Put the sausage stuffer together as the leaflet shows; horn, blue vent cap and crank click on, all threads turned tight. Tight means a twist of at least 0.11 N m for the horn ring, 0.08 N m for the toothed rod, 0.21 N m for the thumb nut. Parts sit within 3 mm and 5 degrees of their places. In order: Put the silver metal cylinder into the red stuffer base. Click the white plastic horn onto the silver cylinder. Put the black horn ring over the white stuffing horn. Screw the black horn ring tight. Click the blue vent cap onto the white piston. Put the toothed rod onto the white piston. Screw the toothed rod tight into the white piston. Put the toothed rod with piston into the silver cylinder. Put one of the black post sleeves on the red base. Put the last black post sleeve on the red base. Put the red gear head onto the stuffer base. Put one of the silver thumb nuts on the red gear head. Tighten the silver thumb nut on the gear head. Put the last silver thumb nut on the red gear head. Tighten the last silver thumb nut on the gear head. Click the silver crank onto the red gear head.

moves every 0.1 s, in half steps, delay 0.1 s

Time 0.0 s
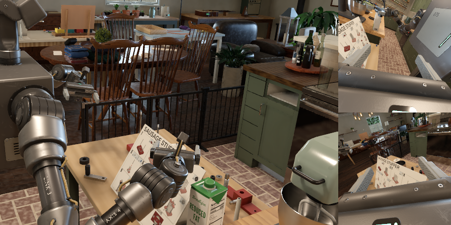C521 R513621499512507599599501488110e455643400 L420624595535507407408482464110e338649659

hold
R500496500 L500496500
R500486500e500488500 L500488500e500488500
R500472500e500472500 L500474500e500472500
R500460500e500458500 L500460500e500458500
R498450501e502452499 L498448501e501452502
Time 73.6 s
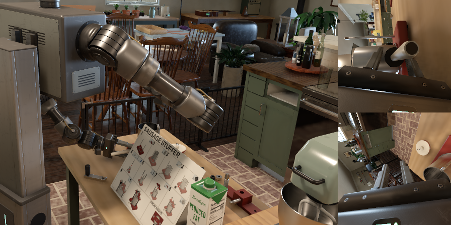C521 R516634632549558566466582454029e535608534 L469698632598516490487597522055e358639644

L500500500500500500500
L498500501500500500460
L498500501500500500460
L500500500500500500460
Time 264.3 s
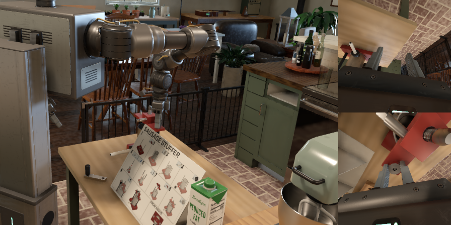C521 R497662628499600500537501593027e536557598 L381671638540587530440500580056e299606659

R500500500499628498500
R500500500499628498500
R499500498499628498500e503514495
R499500498500628500500
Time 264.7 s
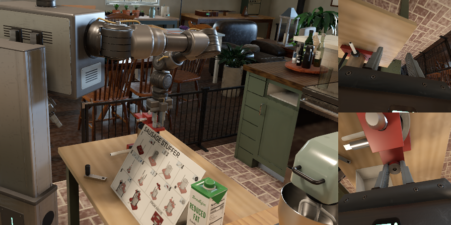C521 R497662628500600500594500534027e538560596 L381671638540587530440500580056e299606659

R498500499500628500500
R498500499498626499500
R498500499498628501500e499512498
R498500499498626501500
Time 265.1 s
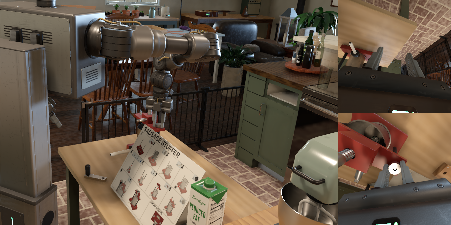C521 R497662628500600500588500453027e538563594 L381671638540587530440500580056e299606659

R498500499499628498500
R496500499500622500500
R496500499498602501500
R496500499498574501500
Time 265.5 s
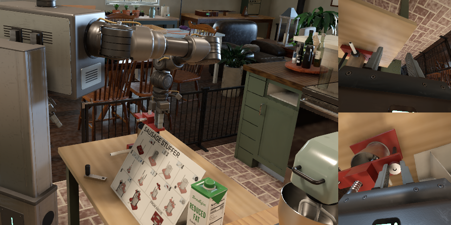C521 R497662628500600500528500404027e539566593 L381671638540587530440500580056e299606659

R496500499498540501500
hold
hold
R496500499498502501500e496494507
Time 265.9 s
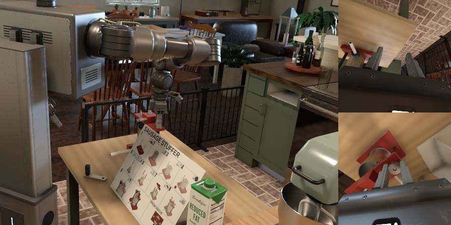C521 R497662628500600500510500401027e539567592 L381671638540587530440500580056e299606658

R496500499498512501500
R496500499498522501500
R496500499498528501500
R496500501498530501500
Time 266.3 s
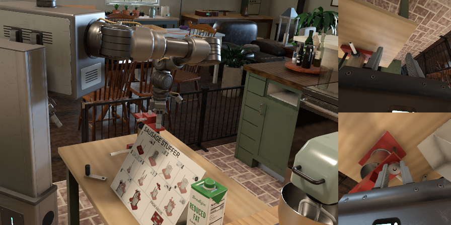C521 R497662627500600500498500400027e539567593 L381671638540587530440500580056e299606658

R496500501498530501500
R496500501498532501500
R496500501498532501500
R496500501500530500500
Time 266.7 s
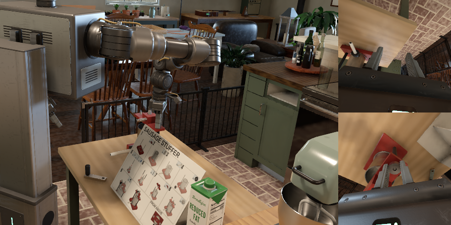C521 R497662627500600500478500402027e539567592 L381671638540587530440500580056e299606658

R496500501500524500500
R496500501500518500500
R500500500500500500500
hold
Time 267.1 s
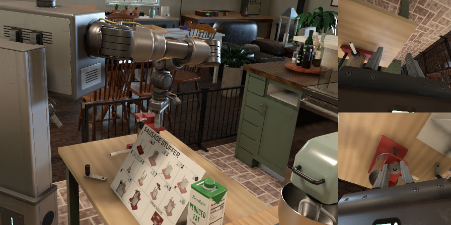C521 R497662627500600500468500405027e539568592 L381671638540587530440500580056e299606658

hold
hold
hold
R498500501500498500512
hold
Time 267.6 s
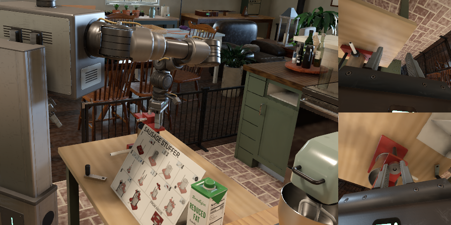C521 R497662627500600500470500405027e539568592 L381671638540587530440500580056e299606658

hold
hold
hold
R502484499
R502464499e504468501
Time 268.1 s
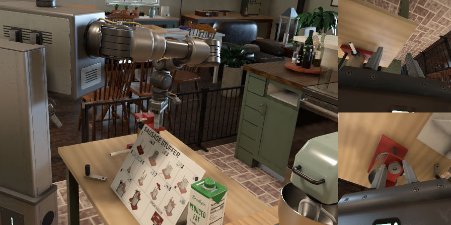C521 R497662627500600500470500405039e539568592 L381671638540587530440500580056e299606658

R508444491500488500500e510440497
R515438479500472500500e518436482
R527456465500452500500e528456461
R538486452500438500500e531482447
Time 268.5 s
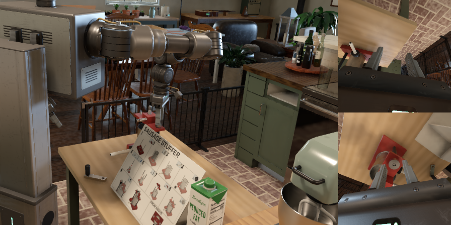C521 R499652625500600500482500402039e542557589 L381671638540587530440500580056e299607658

R547510445500428500500
R548516442500424500500
R546518443498424501500
R546516443500422500500
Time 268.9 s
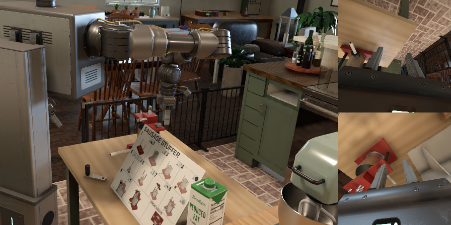C521 R507653615500600500528500404039e548558577 L381671638540587530440500580056e299606658

R546516443500422500500
R544516444500422500500
R546516443500422500500
R547516445500422500500
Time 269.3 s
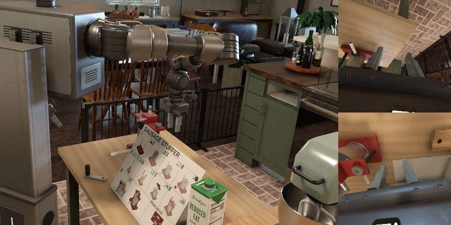C521 R516656604500600500572500430039e553559563 L381671638540587530440500580056e299606658

R548516442500422500500
R548516442500424500500
R551520433500424500500
R555524424500422500500
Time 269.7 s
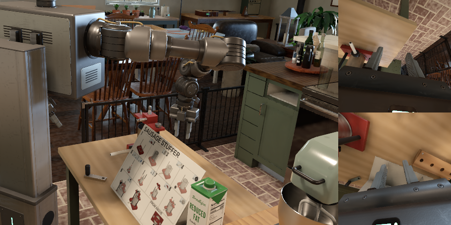C521 R525659593500600500597500474039e555560547 L381671638540587530440500580056e299606658

R560530412500428500500
R564534405500434500500
R564540398500444500500
R564540396502452499500
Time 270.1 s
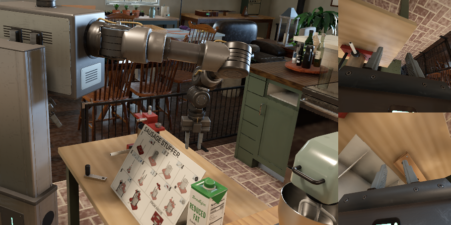C521 R537665576500600499598500520039e554561527 L381671638540587530440500580056e299606658

R560542397502462499500
R557542396500470500500
R553544395500476500500
R548544391500478500500
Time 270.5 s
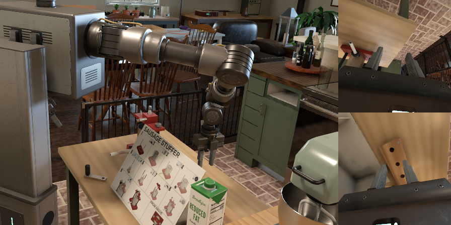C521 R548674556500600500590500543039e550560512 L381671637540587530440500580056e299606658

R538546387500482500500
R529546385500486500500
R519546384500490500500
R510546383
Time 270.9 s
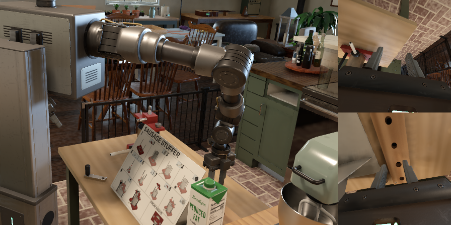C521 R555683535499600500585501553039e548559504 L381671638540587530440500580056e299606658

R502546383499496498500
R497548382
R496550391
R496552407502500499500e504542522 Le500500500
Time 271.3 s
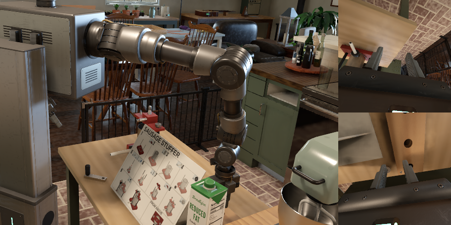C521 R556692512500600499584500555039e548561505 L381671638540587530440500580056e299606658

R498552436
R498550463
R494540481
R500516500
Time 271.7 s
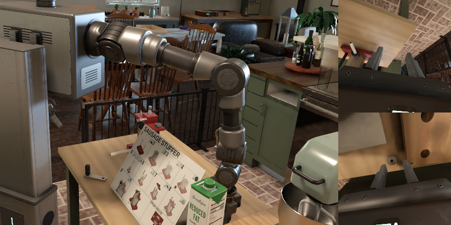C521 R555701501500600500584500555039e548570509 L381671638540587530440500580056e299606658

hold
hold
hold
R495508497
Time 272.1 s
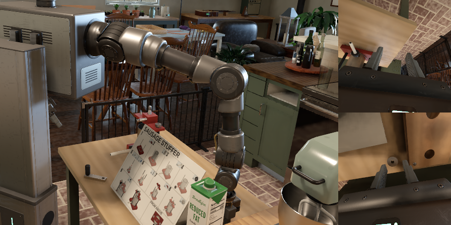C521 R555703501500600500584500555039e548571509 L381671638540587530440500580056e299606658

R493518496500502500500
R491530496
R495536497
R498534499
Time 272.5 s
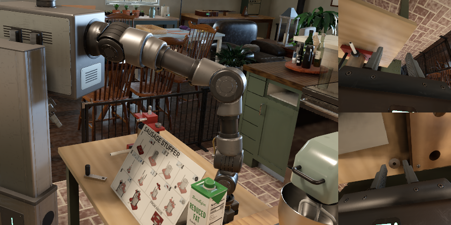C521 R554708501500600500584500554039e548576511 L381671638540587530440500580056e299606658

R498526499
R498514501
hold
hold
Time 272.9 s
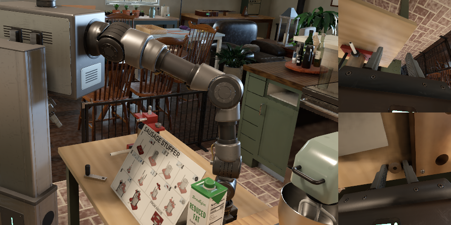C521 R554711501500600500584500554039e547580513 L381671638540587530440500580056e299606658

R500500500
hold
R500500500500500500461
hold
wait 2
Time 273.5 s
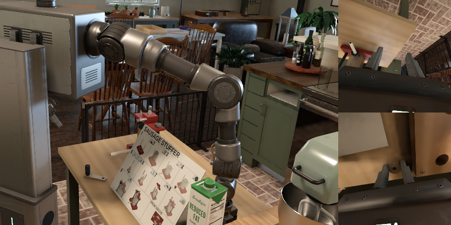C521 R554711501500600500584500554028e547580513 L381671638540587530440500580056e299606658

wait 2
R500488500
R500470500
R507448510
R517434529500498500500
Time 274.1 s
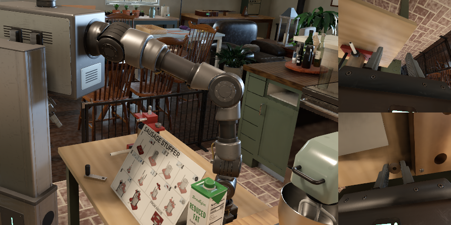C521 R554708501500600500584500554028e548574511 L381671638540587530440500580056e299606658

R533432555500494500500
R546442580499490502500
R555454598501488502500
R558458606500488500500
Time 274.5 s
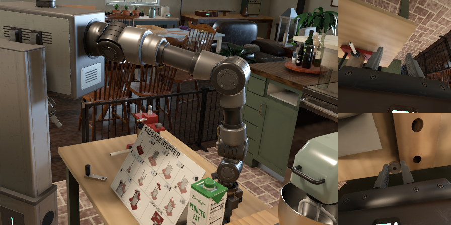C521 R561696512500600500582500558028e549564508 L381671638540586530440500580056e299606658

R548458609500488500500
R535458613500488500500
R513458617500486500500
R492460617500486500500
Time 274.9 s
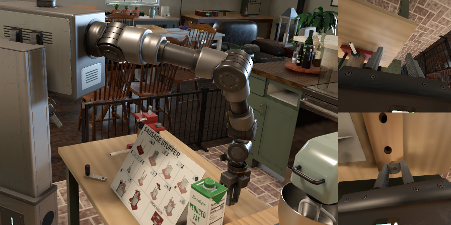C521 R569688533500600500577500564028e550563511 L381671638540587530440500580056e299606658

R474460618500486500500
R457464612500488500500
R446468607500488500500
R439468605500488500500
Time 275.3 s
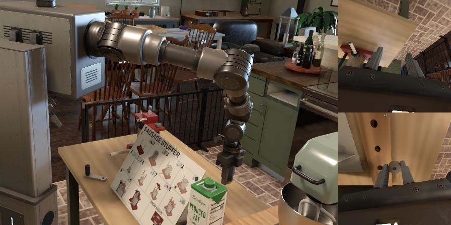C521 R564681555500600500571500571028e552564517 L381671638540587530440500580056e299606658

R435468608500488500500
R436468604498488501500
R437468606498488501500
R437468606500488500500
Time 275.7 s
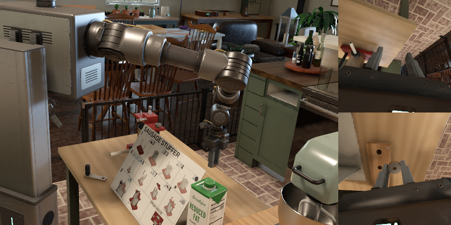C521 R552674575500600500565500576028e553568529 L381671638540587530440500580056e299606658

R437468606500488500500e505512588
R436468604500488500500
R437468606501488502500
R437468606501488502500
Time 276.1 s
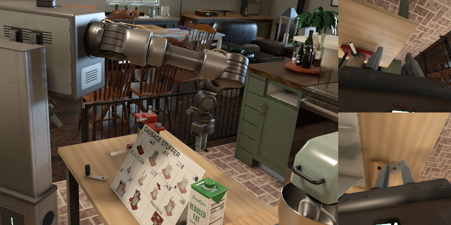C521 R540668596500600500558500581028e554571546 L381671638540587530440500580056e299606658

R437468606500488500500
R436468604500488500500e479488616
R436468604500488500500e475466622
R437466606500488500500e467458624
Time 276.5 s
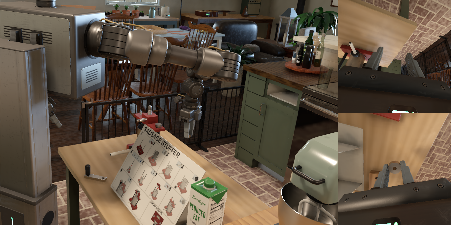C521 R528662616500600500552500586028e550569568 L381671638540587530440500580056e299606659

R437466606500488500500e459460618
R437468606500488500500e451468612
R436468604500488500500e445464605
R433470600500486500500e435464608
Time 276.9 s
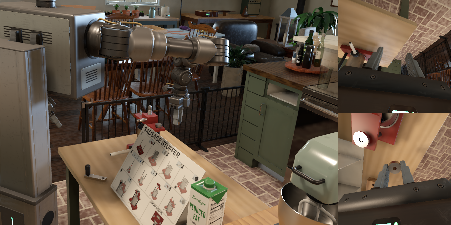C521 R516656636500600500545501590028e541562590 L381671638540587530440500580056e299607658

R426470598502480499500
R418472590502472499500
R412478577500466500500e422472585
R411486559500462500500e425472574
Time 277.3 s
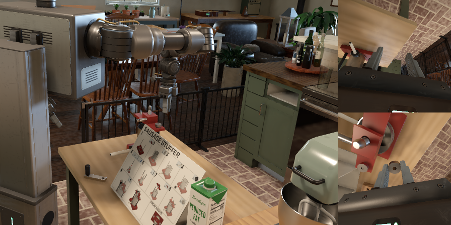C521 R501651654500600500531500595028e527557608 L381671638540587530440500580056e299607658

R412490542500458500500e432478561
R417496528502458499500e442490544
R423502522502460501500
R432512516501464502500
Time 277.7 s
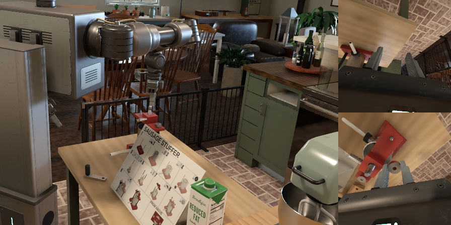C521 R485649663500600500504500600028e515554619 L381671638540587530440500580056e299607658

R449522511501472502500
R473534506500484500500
R490532503
hold
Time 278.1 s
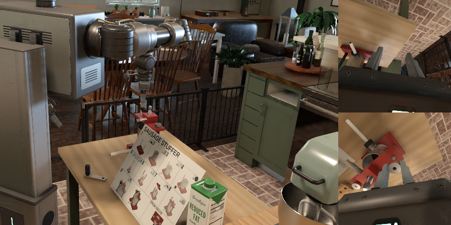C521 R476654665500600500488500599028e510557622 L381671638540587530440500580056e299607658

hold
hold
hold
R500500500
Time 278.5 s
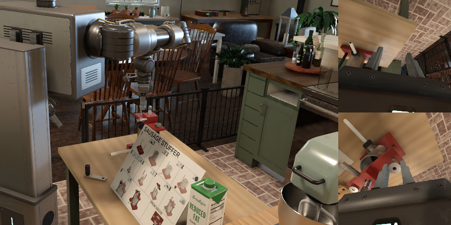C521 R476655665500600500488500599028e510558622 L381671638540587530440500580056e299607658

R499504498
R497508497
R496508495
R494508495498500501500
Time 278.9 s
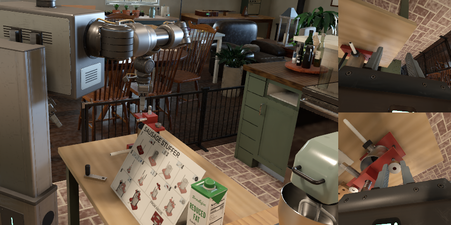C521 R476656664500600500488500599028e510558622 L381671638540587530440500580056e299607658

R496510495
R497512497
R499512498
R500510500
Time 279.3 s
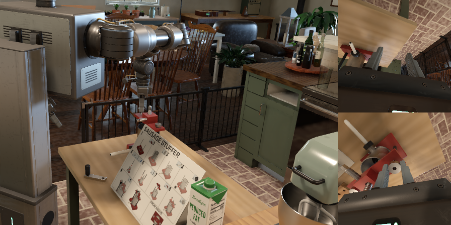C521 R475658664499600499488501599028e509560622 L381671638540587530440500580056e299607658

R500510500
R500510500
R500512500
R500512500
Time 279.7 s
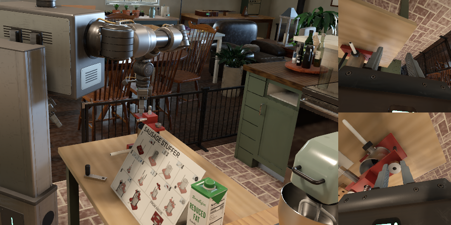C521 R475660664499600500488500599028e509561622 L381671638540587530440500580056e299607658

R499512498
R499514498
hold
R500500500
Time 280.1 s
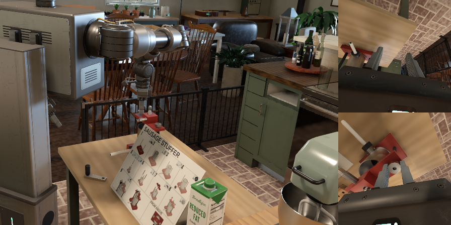C521 R475661664500600500489500599027e508562623 L381671637540586530440500580056e299607658

hold
hold
hold
hold
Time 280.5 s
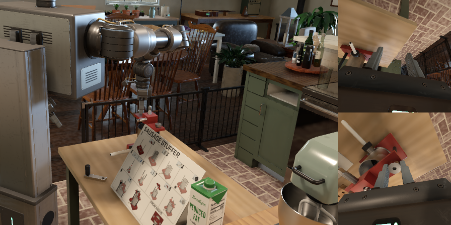C521 R475661664499600500489500599027e509562623 L381671638540587530440500580056e299607658

hold
R499500498500520500500
R499500498500548500500
R501500498500582500500
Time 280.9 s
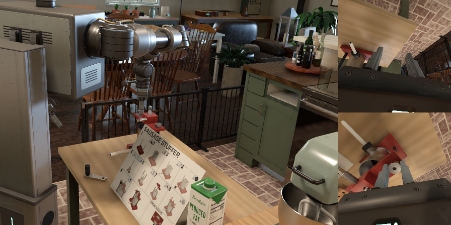C521 R475661664499600500497500600027e509563622 L381671638540587530440500580056e299607658

R502500499500608500500
R502500499500622500500
R501500498500626500500
R501500498500628500500e500512500
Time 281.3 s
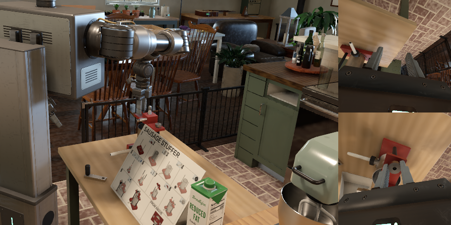C521 R475661664499600500562500578027e510568621 L381671638540587530440500580056e299607658

R501502498500626500500
R501502498500628500500e500500500
R501502498500626500500e500498500
R501502498500626500500e495494506
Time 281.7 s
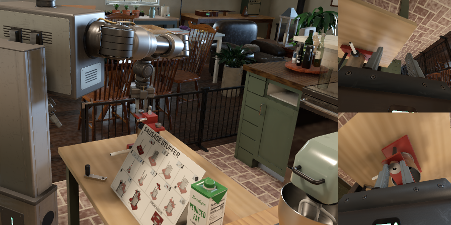C521 R475661664500600501600500505027e511568620 L381671638540587530440500580056e299606659

R501502498500624500500e497502503
R501502498500626500500e497500503
R501502498500626500500e497498503
R501502498500626500500e497500503
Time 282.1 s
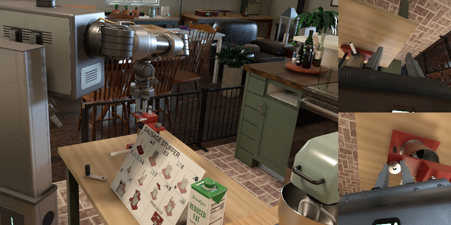C521 R475661664500600501571500430027e510568621 L381671638540587530440500580056e299606659

R501502498500628500500e497500503
R501502498500628500500e498504501
R501502498500628500500e497496503
R501502498500626500500
